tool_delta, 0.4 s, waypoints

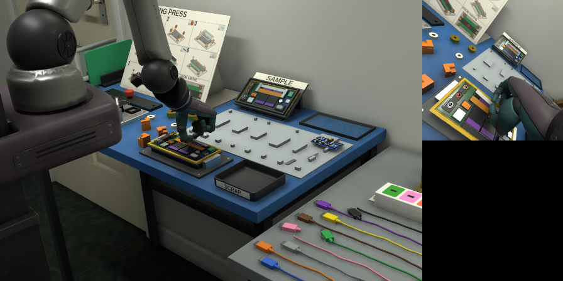R -88 588 1269, -4 100 2, 64 1 77, 0, tips 18 36 106, 19 54 107, 7 43 69, -10 41 61, -21 40 55. Base. Camera 617, -3 42 91, 100 8 0

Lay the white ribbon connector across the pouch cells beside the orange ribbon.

R499502503500500495500t500502499i500499499m500500500r500500500l501500501
